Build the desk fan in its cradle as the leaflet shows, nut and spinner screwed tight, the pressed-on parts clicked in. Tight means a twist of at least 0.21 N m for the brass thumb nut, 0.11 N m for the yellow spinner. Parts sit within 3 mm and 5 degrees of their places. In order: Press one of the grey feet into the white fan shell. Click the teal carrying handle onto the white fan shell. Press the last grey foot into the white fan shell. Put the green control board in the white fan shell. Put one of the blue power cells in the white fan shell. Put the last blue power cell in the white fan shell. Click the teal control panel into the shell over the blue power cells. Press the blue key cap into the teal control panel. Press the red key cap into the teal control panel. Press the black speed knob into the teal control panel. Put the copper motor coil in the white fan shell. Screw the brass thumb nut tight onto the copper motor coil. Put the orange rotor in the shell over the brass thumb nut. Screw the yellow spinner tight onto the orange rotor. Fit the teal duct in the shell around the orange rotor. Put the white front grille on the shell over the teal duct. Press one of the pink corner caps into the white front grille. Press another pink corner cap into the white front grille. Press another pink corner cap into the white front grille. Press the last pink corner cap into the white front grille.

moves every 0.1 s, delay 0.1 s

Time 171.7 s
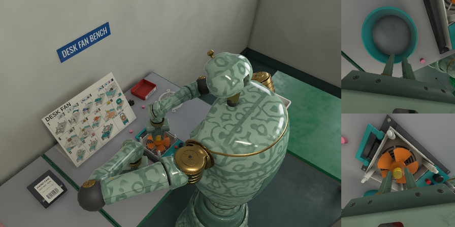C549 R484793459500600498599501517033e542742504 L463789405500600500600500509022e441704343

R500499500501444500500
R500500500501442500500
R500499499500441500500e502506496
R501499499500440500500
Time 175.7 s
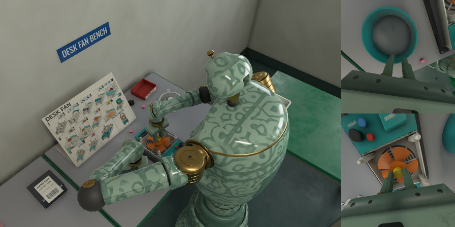C549 R484793460500600499412499452025e545750498 L463789405500600500600500509022e441704343

R501500499500559500500e499496503
R501500499500559500500
R500500499500559500500
R500500500500559500500e499497503
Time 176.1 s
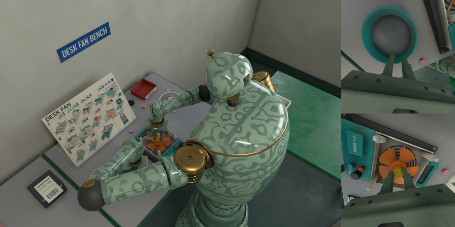C549 R484793460500600499404500527025e544748500 L463789405500600500600500509022e441704343

R500500500500559500500
R500500500500559500500
R500500500500559500500e499496503
R500500500500558500500
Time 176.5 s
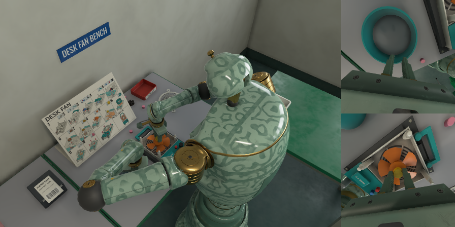C549 R484793459500600498469502595025e543746501 L463789405500600500600500509022e441704343

R500500500500559500500
R500500500500559500500e499496503
R500500501500559500500
R500500501500559500500
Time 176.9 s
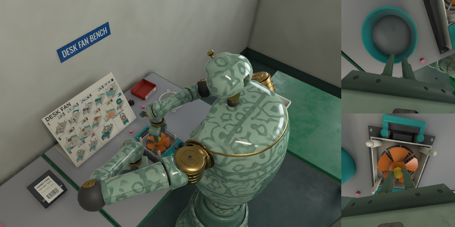C549 R484793459500600498553502585025e542744503 L463789405500600500600500509022e441704343

R500500500500559500500e499495503
R500500500501554500500
R501500500500534500500
R501500500500513500500
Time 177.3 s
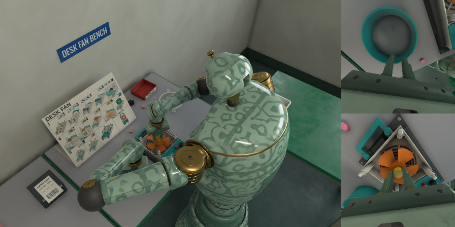C549 R484793459500600498597501526025e542742504 L463789405500600500600500509022e441704343

hold
hold
R500500500500499500510
R500500500500499500508
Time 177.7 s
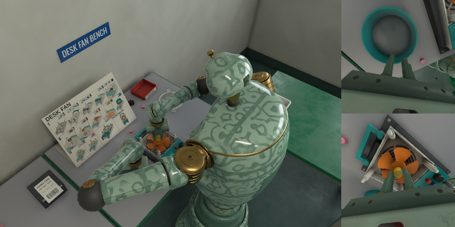C549 R484793459500600498599501515025e542742504 L463789405500600500600500509022e441704343

hold
hold
R501499500500496500500
R501499500500476500500
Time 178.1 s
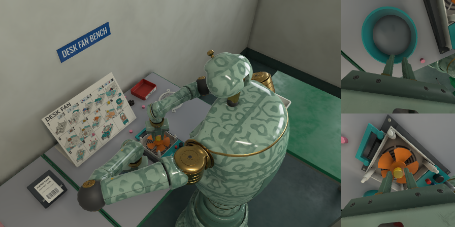C549 R484793459500600498599500515033e542742504 L463789405500600500600500509022e441704343

R500500500500454500500e502506497
R500500500500444500500
R500500500500441500500
R500499500500441500500e502506496
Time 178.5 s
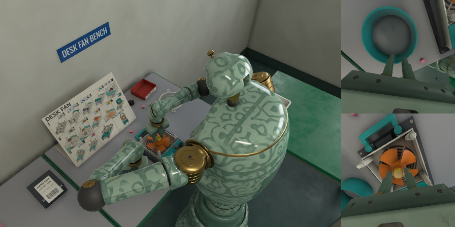C549 R484793460500600498575501566033e542743503 L463789405500600500600500509022e441704343

R501499499500441500500
R501500499500441500500
R500500500500441500500e502506496
R500499500500441500500
